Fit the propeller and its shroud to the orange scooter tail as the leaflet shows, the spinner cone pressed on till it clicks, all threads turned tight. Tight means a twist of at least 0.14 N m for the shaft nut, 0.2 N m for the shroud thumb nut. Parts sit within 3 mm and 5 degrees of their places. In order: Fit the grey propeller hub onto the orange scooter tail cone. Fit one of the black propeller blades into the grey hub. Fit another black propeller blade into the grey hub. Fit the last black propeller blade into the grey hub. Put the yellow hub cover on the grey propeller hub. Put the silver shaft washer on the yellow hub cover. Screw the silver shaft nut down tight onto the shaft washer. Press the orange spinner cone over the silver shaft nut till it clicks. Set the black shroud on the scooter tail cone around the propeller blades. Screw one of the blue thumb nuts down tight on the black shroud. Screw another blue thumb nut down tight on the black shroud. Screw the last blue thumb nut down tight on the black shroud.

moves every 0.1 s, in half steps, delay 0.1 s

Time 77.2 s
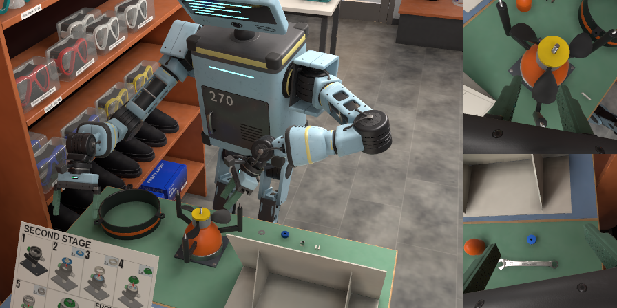C534 R382767570491581442401500515110e406746672 L497766583445583491486501599046e598697576

L583562539502526495500
L573572538501522497500
L564584539501518497500
L556590539500516500500
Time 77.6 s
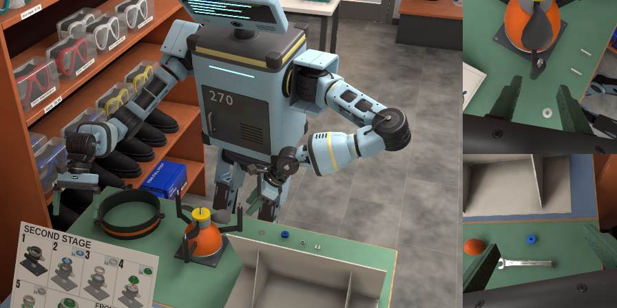C534 R382767570491581442401500515110e406745672 L515780591447584502505500600046e614701584

L545590534500512500500
L537586531502510499500
L527570526
L517550517499504498500
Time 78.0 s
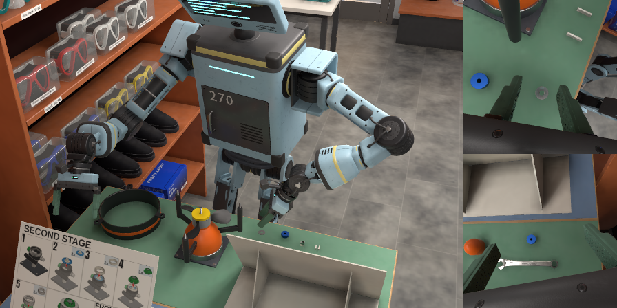C534 R382767570491581442401500515110e406745672 L525799599447585508514499599046e617708587

L510528509
L504510505
hold
hold
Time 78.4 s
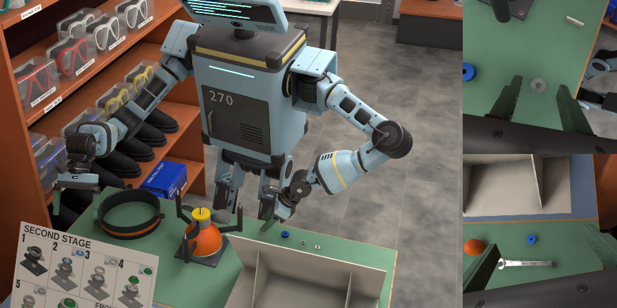C534 R382767570491581442401500515110e406745672 L527804601448585508516500599046e617711587

L494508500
L488518502
L486526503
L488528502
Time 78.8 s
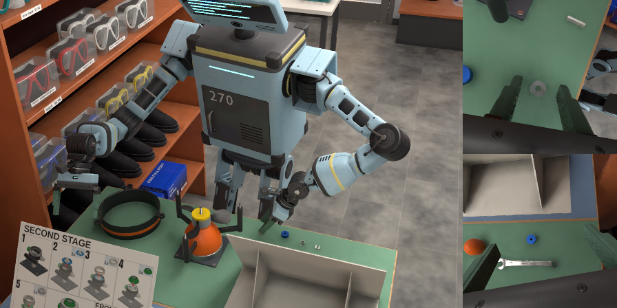C534 R382767570491581442401500515110e406745672 L525807602448585508516500599046e615713586

L494526500
L498520501
L500512500
hold
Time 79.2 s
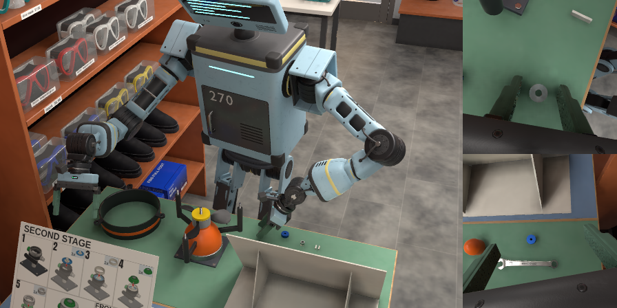C534 R382767570491581442401500515110e406745672 L524812602448585509516500599046e612717585

L500502500500500500460
L500502500500500500460
L500502500500500500460
hold
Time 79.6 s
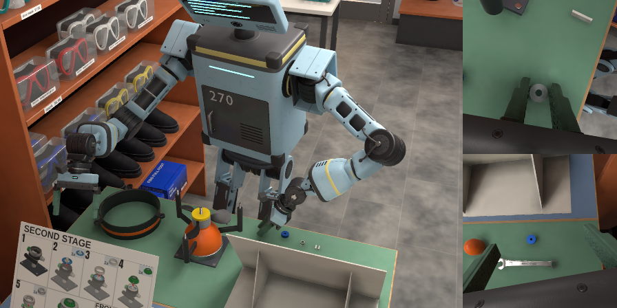C534 R382767570491581442401500515110e406745672 L524812602448585508516500599022e612717585

hold
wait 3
L500486500
L497466503
L490440508500498500500
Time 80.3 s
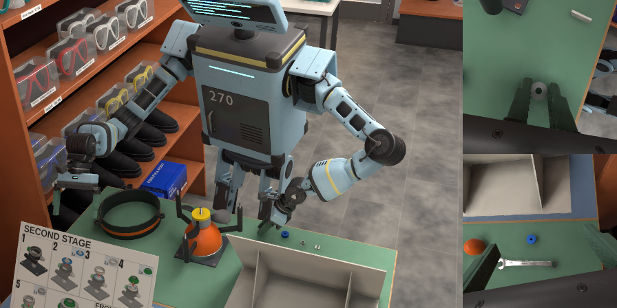C534 R382767570491581442401500515110e406745672 L524811602448585509516500599022e612716585

L480422514500496500500
L467412515499492498500
L453408512501488497500
L441410503501482497500
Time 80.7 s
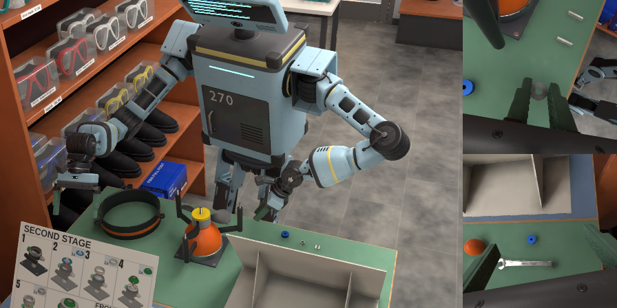C534 R382767570491581442401500515110e406745672 L520795604448585506512500599022e614711586

L434418495501474497500
L425428484501466497500e419482456
L419436473499458498500
L417448461499452498500
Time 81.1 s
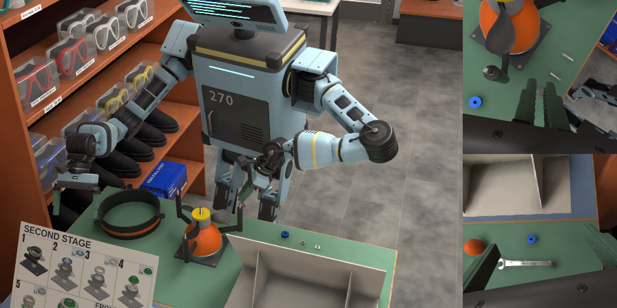C534 R382767570491581442401500515110e406745672 L505777603449586497492499600004e602707578

L446472471500466500500
hold
hold
L502500499500500500500
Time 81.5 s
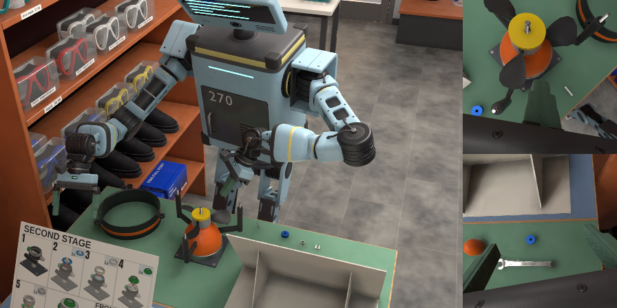C534 R381767570491581442401500515110e406745672 L493770597452587485469500595000e588706573

hold
L498500501
hold
L505490496500502500500
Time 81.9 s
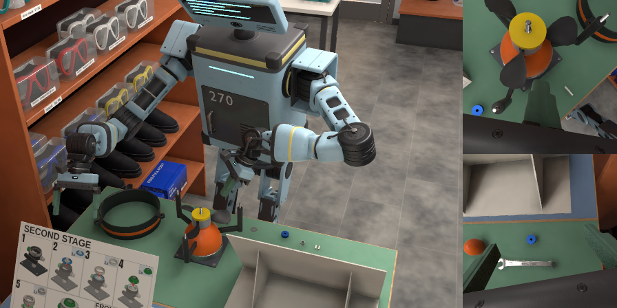C534 R382767570491581442401500515110e406745672 L493770597452587485469500595000e588706573

L510476492500504500540
L519458488500510500540
L535444486500518500540
L556462496501526502531
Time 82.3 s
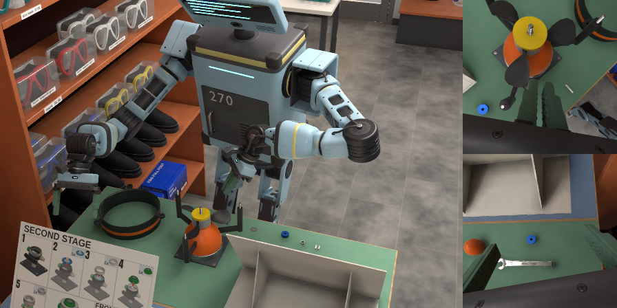C534 R382767570491581442401500515110e406745672 L496764596452587487473500596015e592702574

L573496511501534502500
L570538520499530503500
L554570522499522503500
L538590522501516502500
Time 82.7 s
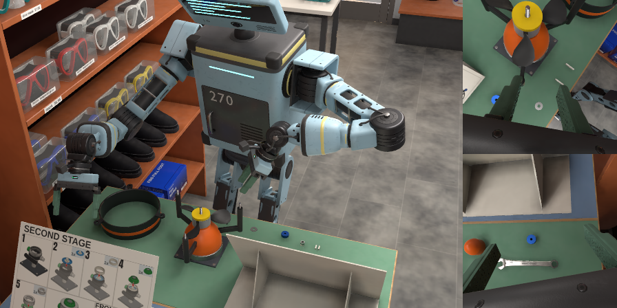C534 R382767570491581442401500515110e406745672 L510763597448586497494500600046e612700583

L529596519501512502500
L524598519500508500500
L522598517500506500500
L517592515
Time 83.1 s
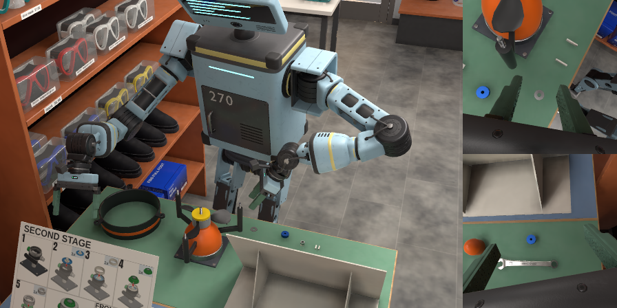C534 R382767570491581442401500515110e406745672 L517784602448585503504500600046e616709587

L514582514498504501500
L510562509
L507542506501502502500
L503522503
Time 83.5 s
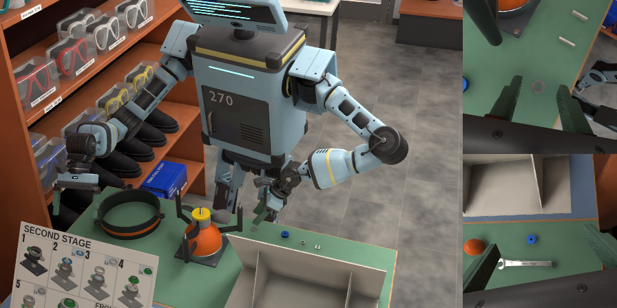C534 R382767570491581442401500515110e406745672 L520801605447585504507500600046e614717587

hold
hold
hold
hold
L492508501
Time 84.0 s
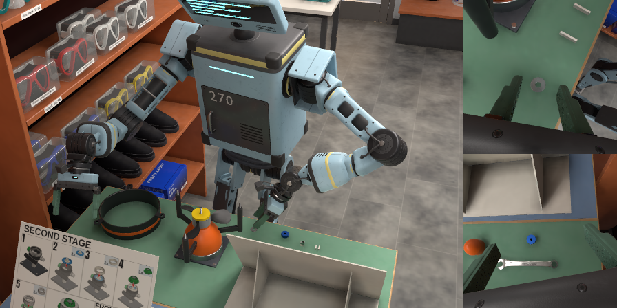C534 R382767570491581442401500515110e406745672 L521804606447585504508500600046e614718587

L486516503
L486524503
L487528501
L492526501
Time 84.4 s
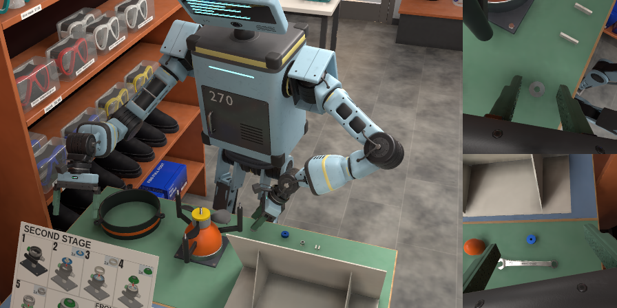C534 R382767570491581442401500515110e406745672 L518808606447585504508500600046e611721586

L497520499
L500512500
hold
hold
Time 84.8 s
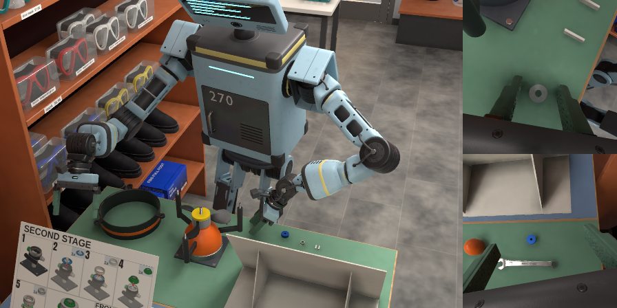C534 R382767570491581442401500515110e406745672 L517812606447585505508500600046e609724585

L500500500499500498460
L500500500499500498460
L500500500500500500460
L500500500500500500468
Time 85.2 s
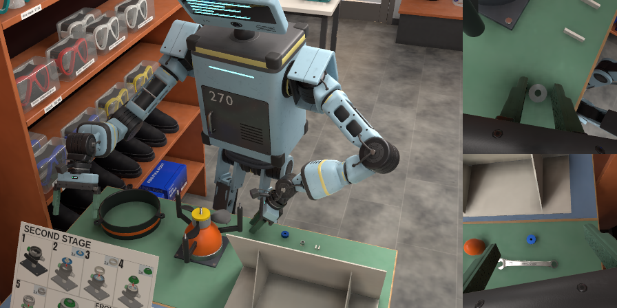C534 R382767570491581442401500515110e406745672 L517812606447585504508500600025e609724585

hold
hold
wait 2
L500484500
L498464501
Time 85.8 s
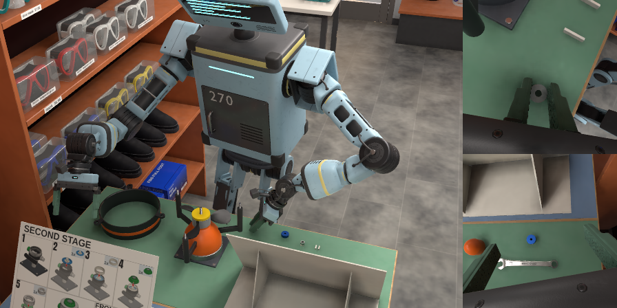C534 R382767570491581442401500515110e406745672 L517812606448585504508500600022e609724585

L493444505500498500500e506470493
L485428510500496500500
L473414508500494500500
L464408505501490497500
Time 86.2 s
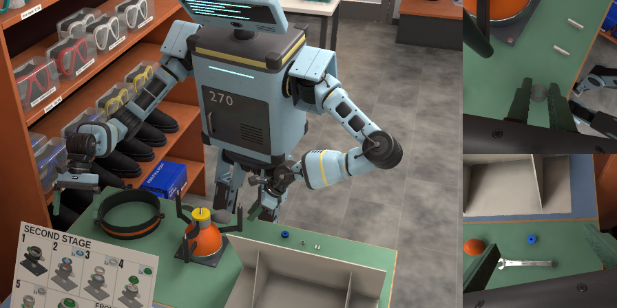C534 R382767570491581442401500515110e406746672 L515798607447585503506500600022e610718584

L452410499501484497500
L444416487501476497500
L435426476500468496500
L429434465501462497500
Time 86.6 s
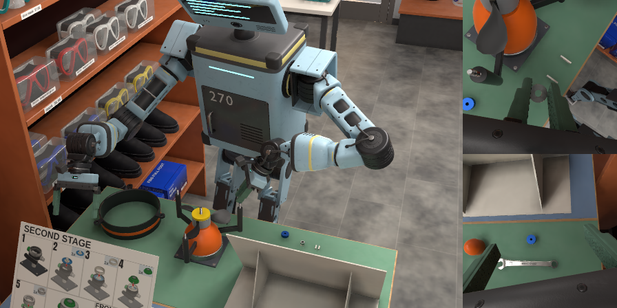C534 R382767570491581442401500515110e406746672 L504778605449586495490499600022e602713579

L424446452500454500500
L425458443498448501500
L432474440498452501500
L441486441497458503500
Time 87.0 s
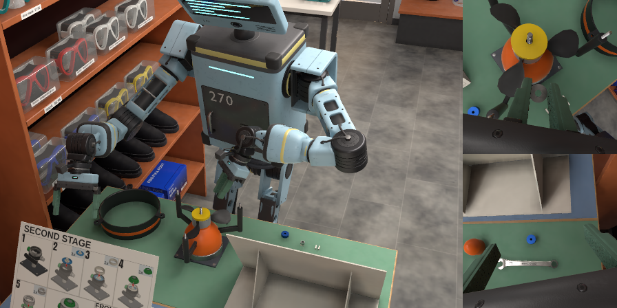C534 R382767570491581442401500515110e406746672 L487768594455586478456500590022e583711572

L457496455497470503500
L473500470499482503500
L488500485499492503500
hold
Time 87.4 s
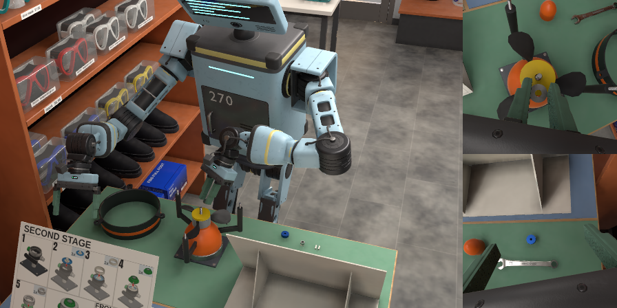C534 R382767570491581442401500515110e406746672 L479767585458585468439500579022e572712571

hold
L490504491
L481506484
L481508484
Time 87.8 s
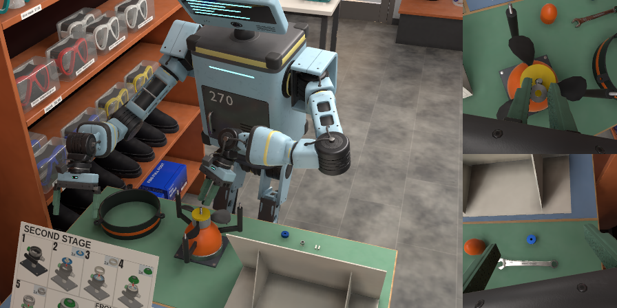C534 R382767570491581442401500515110e406746672 L477767584458585468439500579022e571712571

L484510487
L491512493
L497512499
L500516500
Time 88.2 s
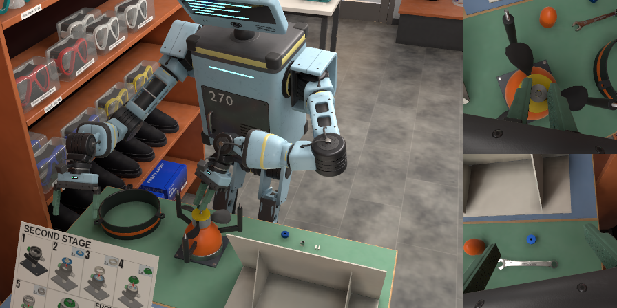C534 R382767570491581442401500515110e406746672 L474770582458585468439500579022e569713571

L500518500
L500522500
L500522500
hold
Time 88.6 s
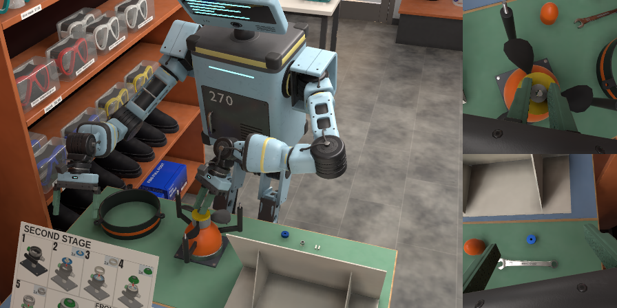C534 R382767570491581442401500515110e406746672 L475774582458585468439500579022e569715571

L500504500
L500500500
hold
L500500500500498500512
hold
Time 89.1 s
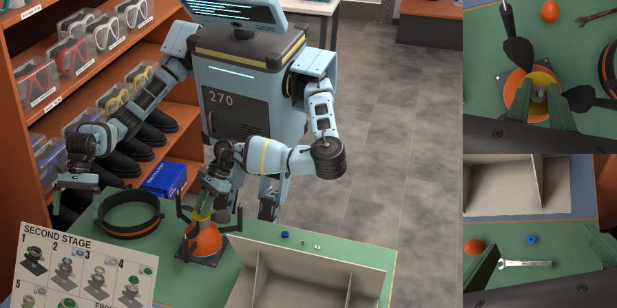C534 R382767570491581442401500515110e406746672 L475775582458585468439500579022e569716572

hold
hold
L500496500
L503480501
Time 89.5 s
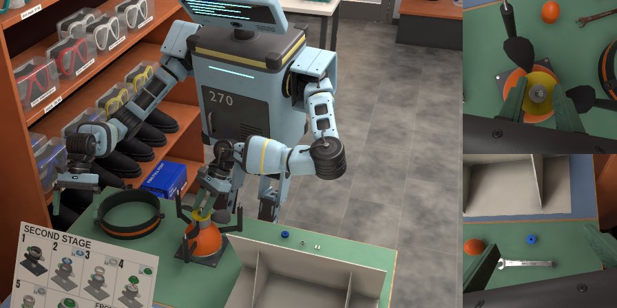C534 R382767570491581442401500515110e406746672 L475775582458585467438500579034e568716572

L507464502502498499500
L525456503511486500500
L549456505522470500503
L579472506534448500500e556482502
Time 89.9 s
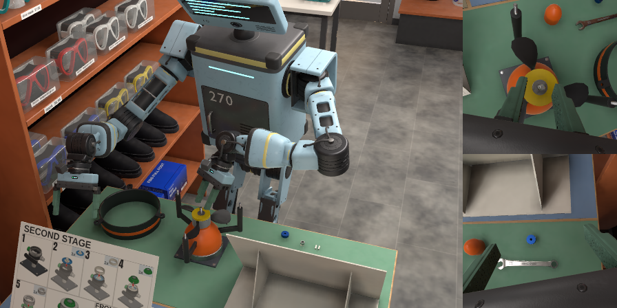C534 R382767570491581442401500515110e406746672 L478767582461587469433496574034e571713571

L603488505545428500500e576490509
L615498505546418497500e586496516
L621504507542416492500
L621514507537420490500
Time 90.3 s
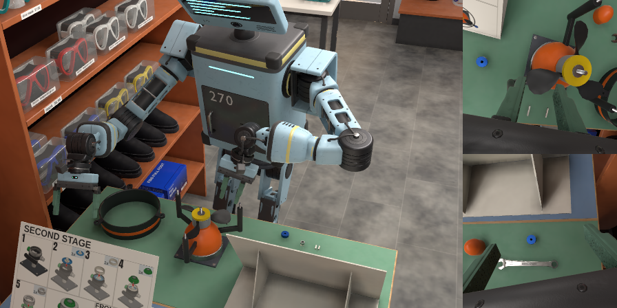C534 R382767570491581442401500515110e406745672 L501764584475595480405480524037e587710573

L620522505532424490500
L618532506525432488500
L613542504519442488500
L604556503515454490500
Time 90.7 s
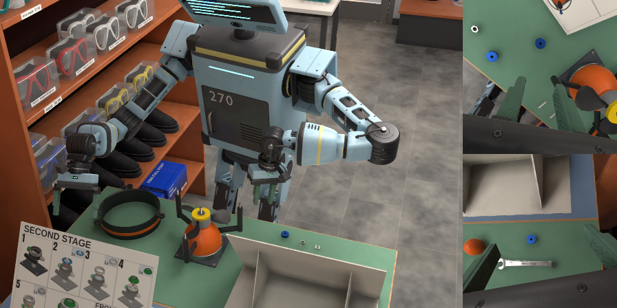C534 R382767570491581442401500515110e406745672 L527769585490599492406488467037e607710581

L596568504511462489500
L584578502507470491500
L573586500506478493500
L560590500503486497500
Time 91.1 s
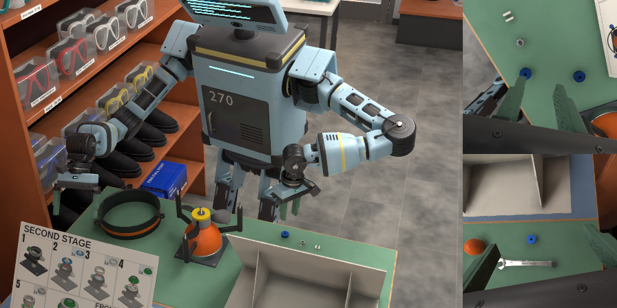C534 R382767570491581442401500515110e406745672 L547785586498600499418498442037e622710591

L547584499501490497500
L532564500501494497500
L518542502500496500500
L507520502500498500500
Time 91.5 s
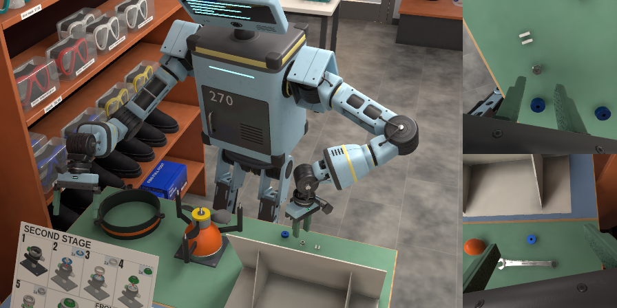C534 R382767570491581442401500515110e406745672 L557802586500600500422500437037e626713595

L502506499
hold
hold
L504516499500498500500
L507532497
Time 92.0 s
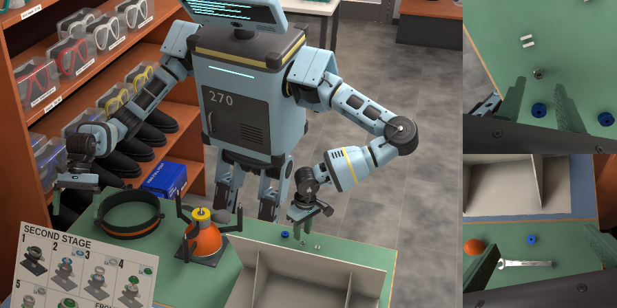C534 R382767570491581442401500515110e406745672 L557803586500600500423500436037e626713596

L506536498500498500500e491508493
L502532499
L499518498
hold
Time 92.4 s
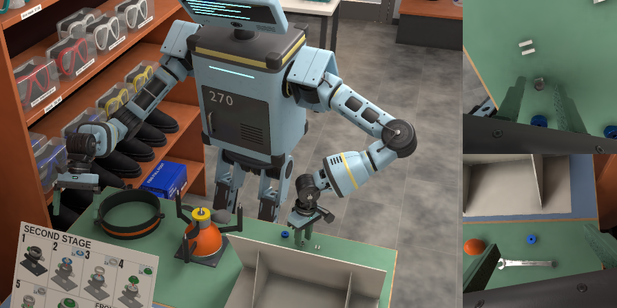C534 R382767570491581442401500515110e406746672 L558810586500600500424500435037e624715594

hold
L500500500500500500463
hold
hold
